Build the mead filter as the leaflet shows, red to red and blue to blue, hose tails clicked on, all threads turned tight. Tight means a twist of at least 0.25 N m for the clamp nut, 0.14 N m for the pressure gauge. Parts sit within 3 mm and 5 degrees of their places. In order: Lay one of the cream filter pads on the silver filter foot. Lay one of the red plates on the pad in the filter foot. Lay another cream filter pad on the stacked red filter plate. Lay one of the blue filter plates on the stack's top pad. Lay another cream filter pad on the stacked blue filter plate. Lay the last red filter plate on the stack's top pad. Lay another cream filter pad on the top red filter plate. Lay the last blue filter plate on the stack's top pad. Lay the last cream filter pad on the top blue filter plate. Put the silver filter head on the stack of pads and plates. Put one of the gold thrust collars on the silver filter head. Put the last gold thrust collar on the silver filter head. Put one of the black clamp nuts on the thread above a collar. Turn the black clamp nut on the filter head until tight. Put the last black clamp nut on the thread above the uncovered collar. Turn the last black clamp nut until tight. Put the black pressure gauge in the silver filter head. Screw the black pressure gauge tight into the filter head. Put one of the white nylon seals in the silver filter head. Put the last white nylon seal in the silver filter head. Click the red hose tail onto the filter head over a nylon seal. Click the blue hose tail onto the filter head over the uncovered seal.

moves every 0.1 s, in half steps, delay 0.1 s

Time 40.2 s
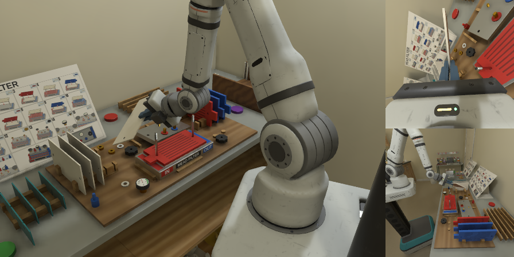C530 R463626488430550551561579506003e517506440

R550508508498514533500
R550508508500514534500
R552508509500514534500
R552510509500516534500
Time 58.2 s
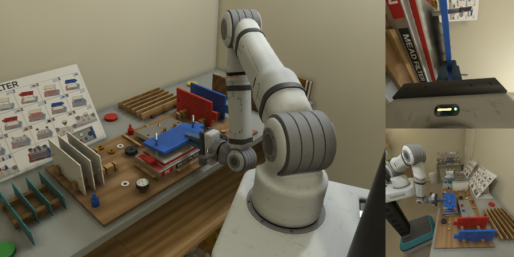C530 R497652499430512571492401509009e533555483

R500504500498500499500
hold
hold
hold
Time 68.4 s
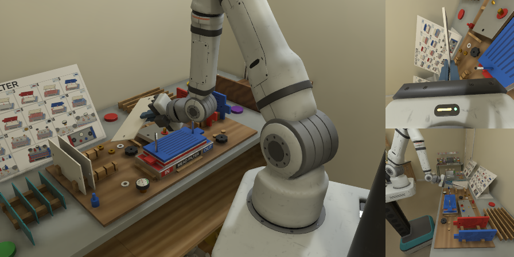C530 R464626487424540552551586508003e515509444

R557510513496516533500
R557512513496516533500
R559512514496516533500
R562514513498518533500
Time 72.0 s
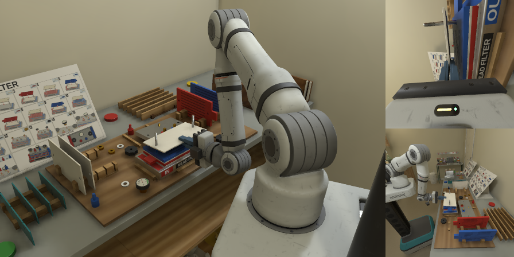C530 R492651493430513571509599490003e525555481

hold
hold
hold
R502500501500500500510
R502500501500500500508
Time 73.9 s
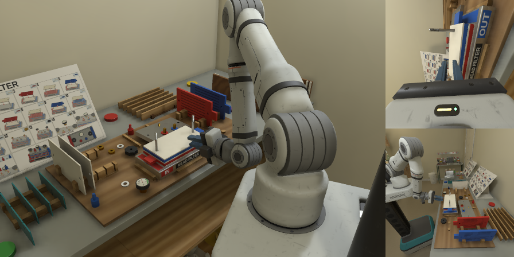C530 R501648491434526570529595492014e534544479

R517476528502496462500
R517478528502496462503
R515478529502494462500
R514478531500494461500
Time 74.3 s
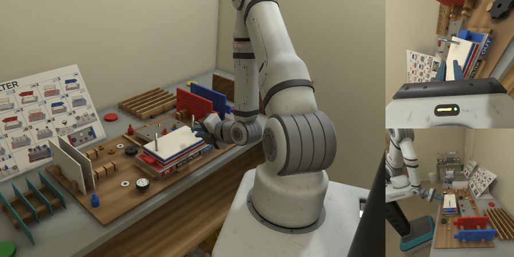C530 R505643497442543569555584494017e537526469

R514480531499494463500
R513480533497494463503
R512482537497494463500
R512482537497494463500
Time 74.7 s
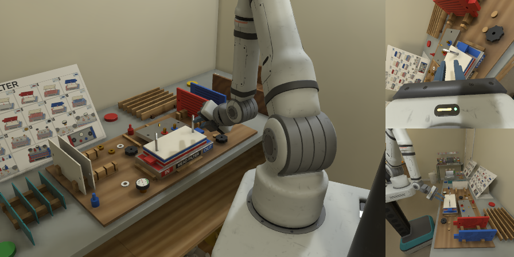C530 R507639504452558566576565497020e537512456

R510482540495494464500
R509484544492492465505
R506486545490490464500
R505488549488490463500
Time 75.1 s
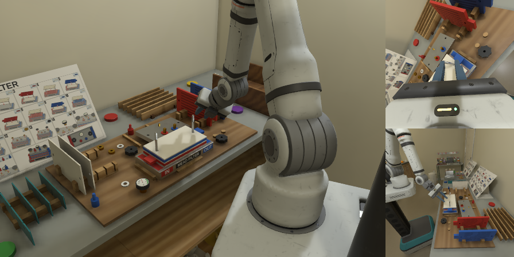C530 R510635513467572561591543500025e537505448

R502490552487490465500
R498492555486488469503
R496496556483486470500
R495498558482484469500
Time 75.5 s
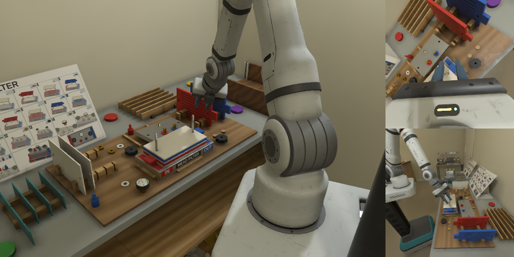C530 R510633524481584551598519505028e535504447

R493502559480480473500
R492504561481478478500
R491504563480476480500
R490504560479476481500
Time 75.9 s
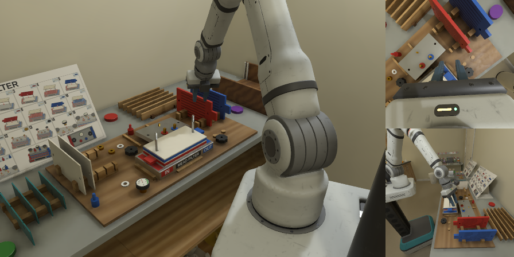C530 R508633537493593537598501518028e531511454

R490506560480474484500
R491506558482472487500
R491506558480470490500
R493504557481470493500
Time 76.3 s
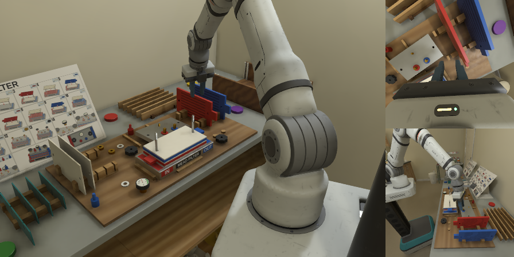C530 R506635550499598521592493538028e529523465

R494504555483468494500
R495502554482468495500
R497504548484470498500
R498506540487474501500
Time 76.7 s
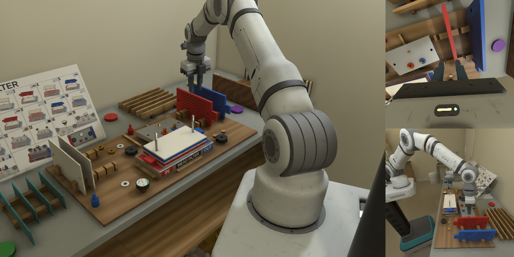C530 R504636562500600507580496559028e527540475

R499510525493484502500
R500514511497492501500
R500512504
R501508503
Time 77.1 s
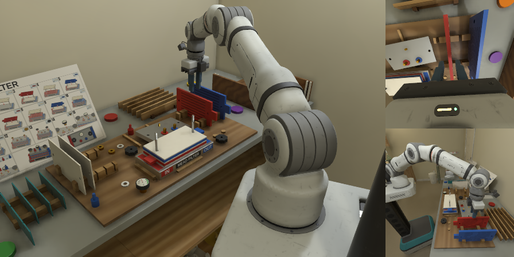C530 R504638568499600500572501570028e527553481

hold
hold
hold
hold
R499504497
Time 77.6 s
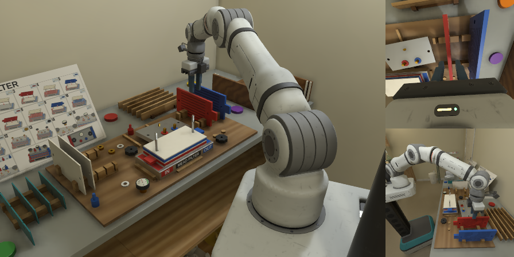C530 R504639568499600500571501570028e527554482

R499510497501500498500
R501520498
R501532498501500498495
R500538500
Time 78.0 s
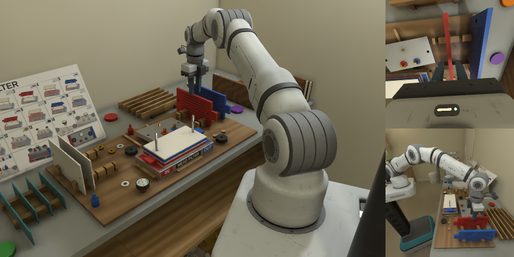C530 R504642568500600500571500570028e527555482

R500536500500500500494
R500526500
R502512501
R500504500
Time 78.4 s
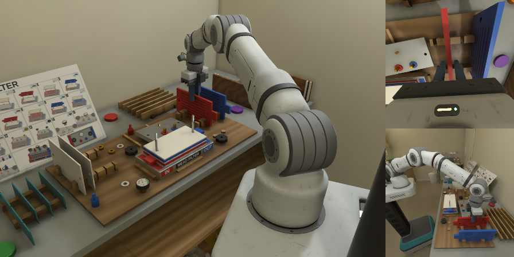C530 R504649568500600500571500570022e527558483

hold
R500500500500500500478
hold
hold
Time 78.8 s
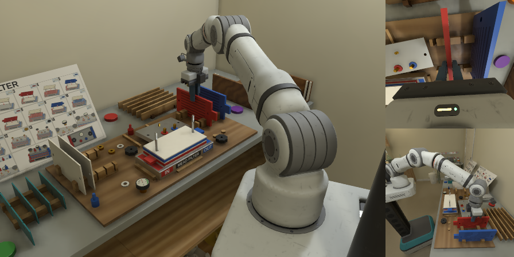C530 R504649568500600500571500570010e527559483

hold
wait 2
R501494498
R501486498
R500468500
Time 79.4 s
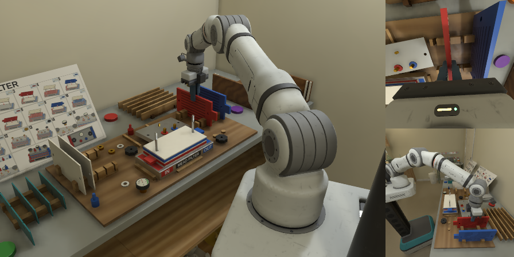C530 R504649568500600500571500570009e527558483

R498452499503502499500
R493444495509508499500
R488448487515514501500
R484456479518522503500
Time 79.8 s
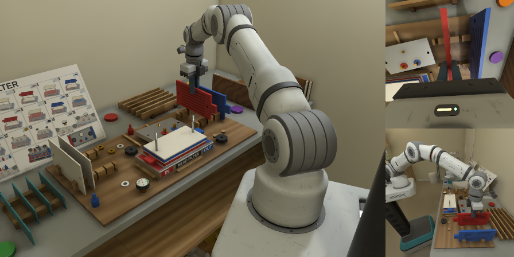C530 R503639567500600505574496567010e526551480

R482464474522526504500
R479468471523526507500
R480468469522526509500
R482472468521526512500
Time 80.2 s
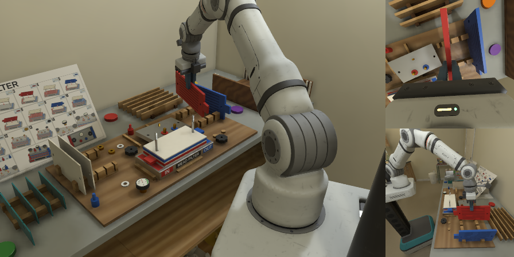C530 R499632562499598521586490551009e525534471

R482476468520526514500
R485476466517526517500
R486478465516524519500
R486480463516524521500
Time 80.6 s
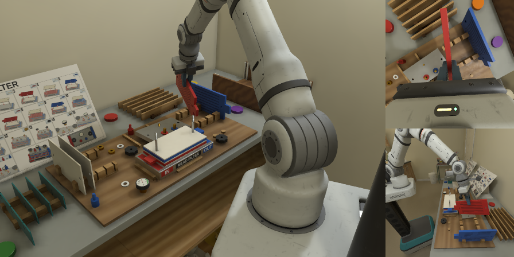C530 R495627555494593536595494531009e525521462

R487482461515524523500
R487484461514522525500
R489486462514520525500
R490488460512520526500
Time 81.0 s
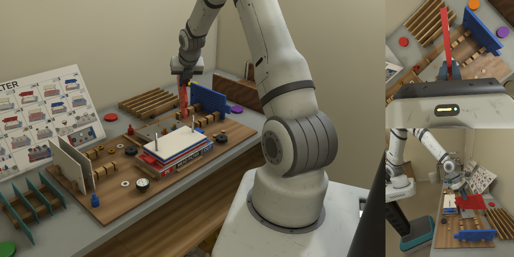C530 R493623546485586548599509514009e527512453

R490490458510520530500
R490492458509518531500
R493494457508516531500
R491496456507514533500
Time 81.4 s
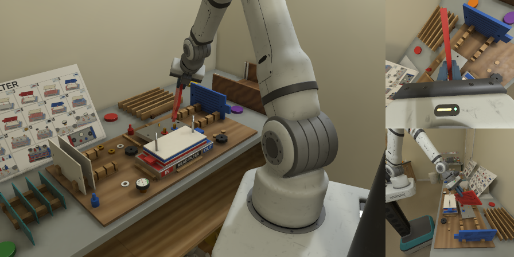C530 R491621538475578558596529502009e528506447

R492498454506512534500
R496500454504512534500
R496500454502510533500
R496502454502508535500
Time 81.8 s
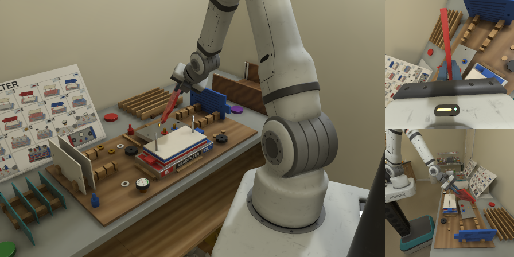C530 R489621528463567564585552495009e530503443

R498506454501508537500
R500508455501506537500
R500508455502504535500
R501508453501504537500
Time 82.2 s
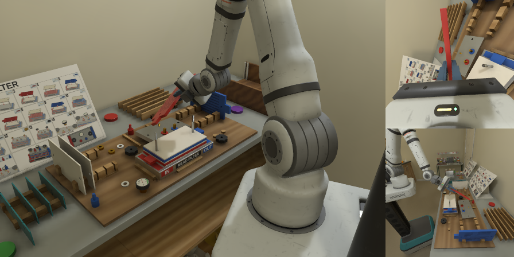C530 R489622518450555567568573491009e531504444

R503510454501502537500
R502512456501500537500
R504514456503500537500
R506514457503502537500
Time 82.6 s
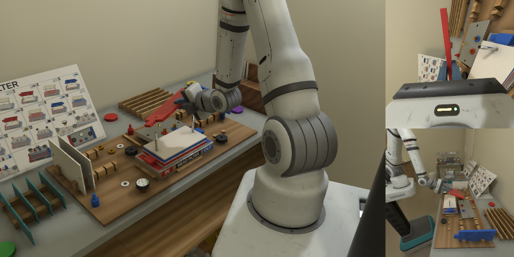C530 R489625508438539568545589491009e531509451

R507514458503502537500
R507516458505500536500
R509518459505500536500
R509518465505502532500
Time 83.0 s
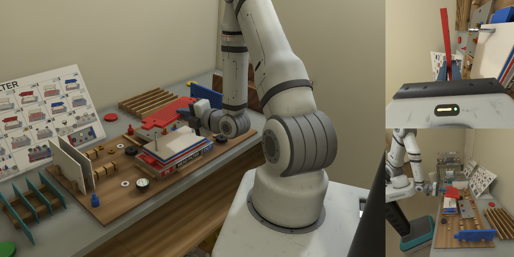C530 R491629498431519570520598493009e529522464

R511518470507502526500
R508518479506500517500
R505516491503500510500
R501510498
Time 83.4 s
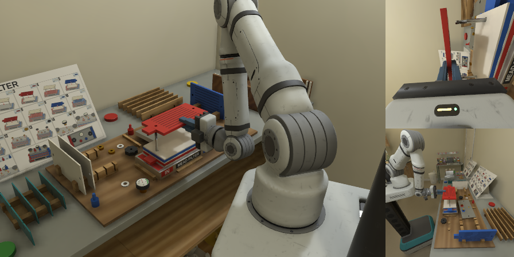C530 R493633493429505571503600497009e528539475

hold
R500500500
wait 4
R500500500
R499504502
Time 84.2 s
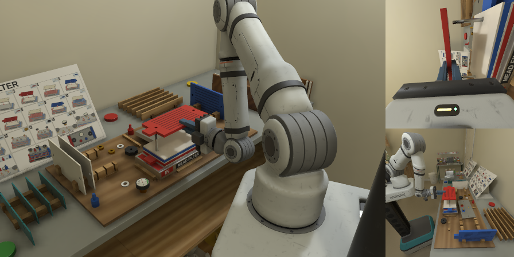C530 R493634493429504571503600497009e528542476

R497508503502502501500
R497512501
R498514499
R500512500499500502500
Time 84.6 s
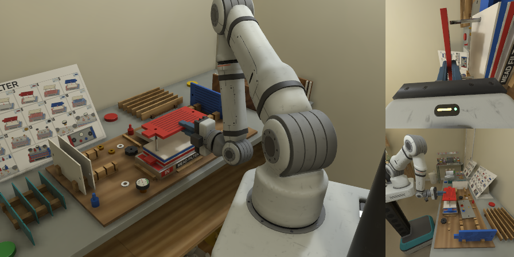C530 R492636493430504571502600497009e526544477

R500508500
R500504500500500500500
hold
hold
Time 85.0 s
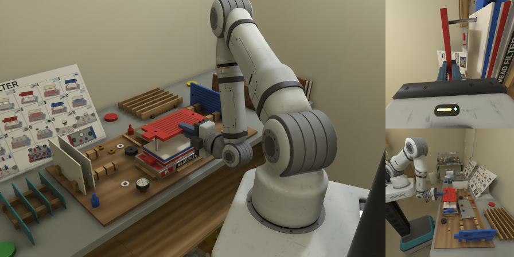C530 R492638493430504571502600497009e526547478

R500506500500500500500
R500516500499500497500
R500534500495500496500
R500546500492500493500
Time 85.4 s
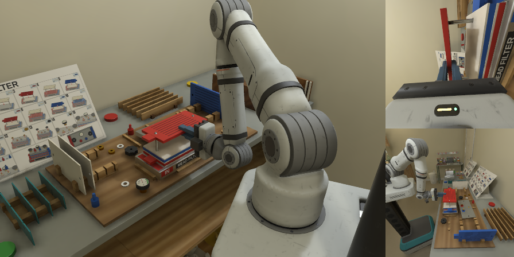C530 R492641493430506571504600496009e526548479

R500546500492500493500
R500536500494500493500
R500522500495500496500
R500510500
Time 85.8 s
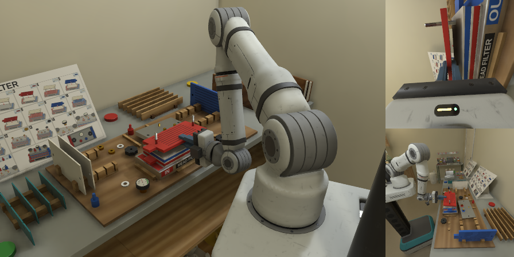C530 R492650493430513570509599490009e525553481

hold
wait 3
R500500500500500500510
R500500500500500500508
hold
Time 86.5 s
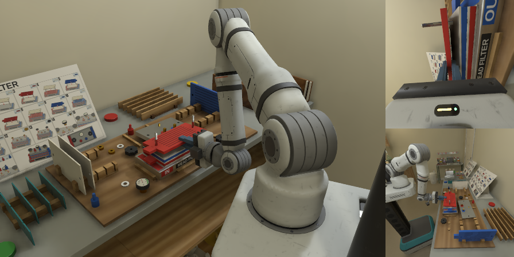C530 R492651493430514570509599489009e525554481

hold
hold
hold
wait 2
R503498497
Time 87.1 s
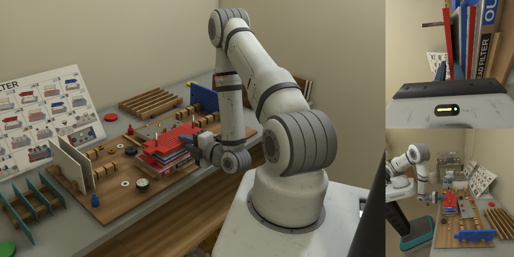C530 R492651493430514570509599489018e525554481

R507498492
R515498482
R520498471501498498500
R506492466504494495500
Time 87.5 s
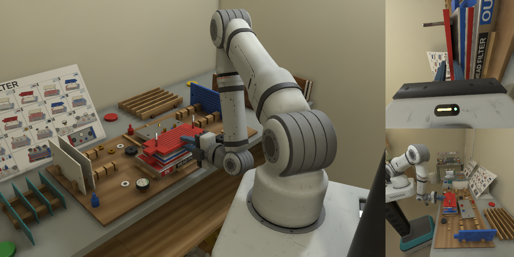C530 R494650491430514570509599489018e526554481

R483482461507488492500
R455474461511480487500
R437472463515474482500
R432474466515474478500
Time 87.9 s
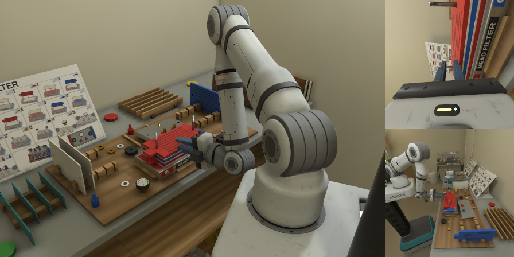C530 R489646483424516563518598497017e524552480

R435478469514476475500
R440480473514476475500
R445484475513476473503
R449486476513478473500
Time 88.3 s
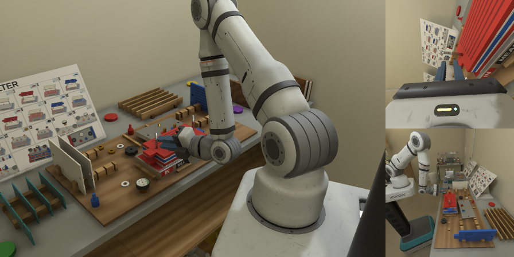C530 R475642476417524551535593512017e514539470

R450488479513480471500
R453490482513480471500
R457492484511482470500
R457492484511482470500
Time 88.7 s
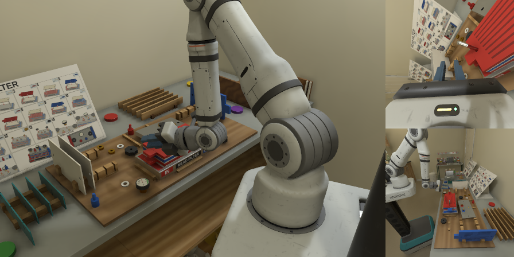C530 R464640472417538541551582527020e508526458

R457492484511482470500
R458494486512482468500
R459496489512484468500
R460496487510484468500
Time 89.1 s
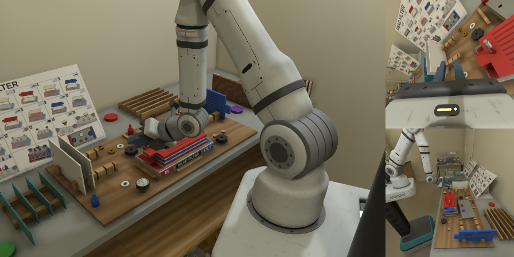C530 R455638469423554534564565541020e506515444

R459496489508486467500
R459496491508486467500
R458496493508486467500
R457498494506488466500
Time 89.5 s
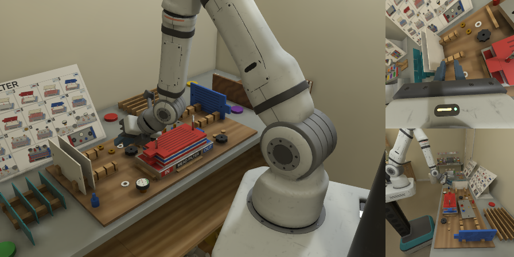C530 R445638467434569531572545552020e504508433

R457498494503488463500
R457498494501490464500
R456496498499490463500
R456498498496492464500
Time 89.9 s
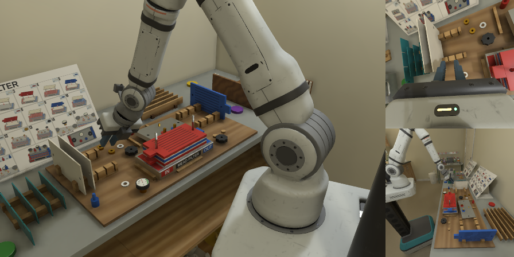C530 R436637466452584527577524559020e501506425

R453498499493492463500
R453498499490492464500
R452496501487492467500
R452496503484492468500
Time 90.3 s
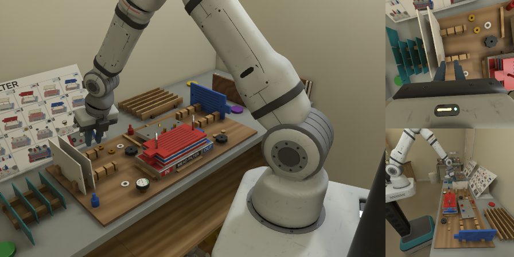C530 R425637466475595519577507564020e494509423

R451496505482492469500
R456498505480492473500
R460500504481492478500
R473506503486494486500
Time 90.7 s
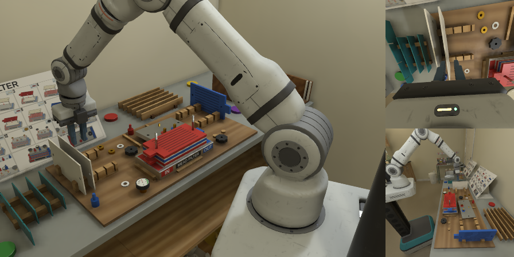C530 R415636467495600505573501568020e485520426

R487514501494496493500
R497512501
R500506500498500499500
hold
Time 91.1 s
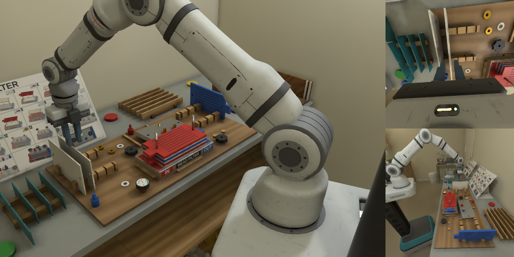C530 R412638467500600500572500570020e480527429

hold
hold
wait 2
R500504500
R500510500502500501500
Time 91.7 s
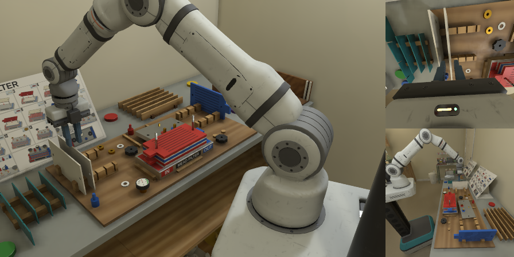C530 R412638467500600499572501570020e480527429

R500522500
R500532500500500500496
R500538500
R500536500
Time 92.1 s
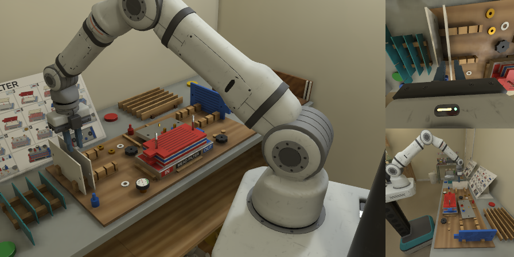C530 R412644467500600500572500570020e478529430

R502526501
R500512500
hold
hold
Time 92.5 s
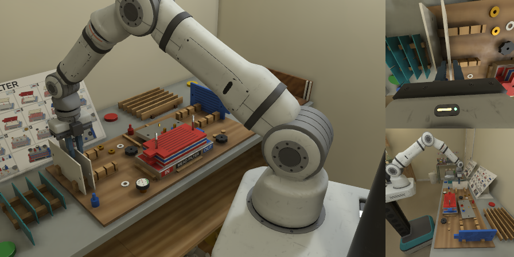C530 R412649467500600500572500570016e477532431

R500500500500500500484
hold
hold
hold
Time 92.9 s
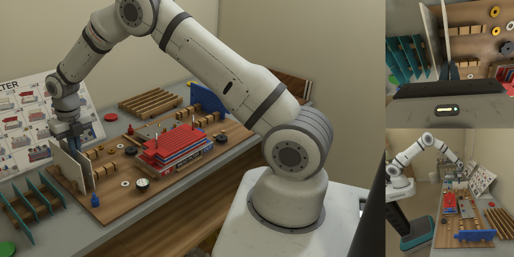C530 R412649467500600500572500570003e477532431

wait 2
R502494501
R502486501
R502466501502500501500
R505450504504498501500
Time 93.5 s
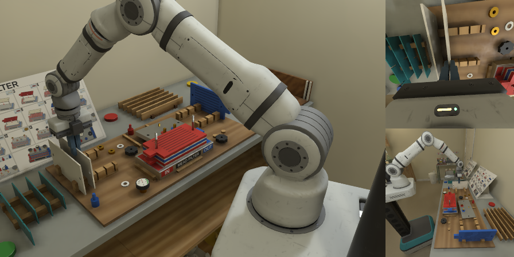C530 R412647467500600500572501570003e477532431

R512446513509492505500
R525454524514484509500
R532462534517478513500
R538466536520476516500
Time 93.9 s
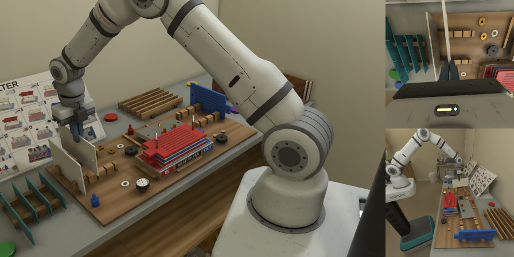C530 R416636471494600507566499575003e483523429

R542470537521474517500
R545470539524474516500
R546470537525474514500
R547470535525474514500
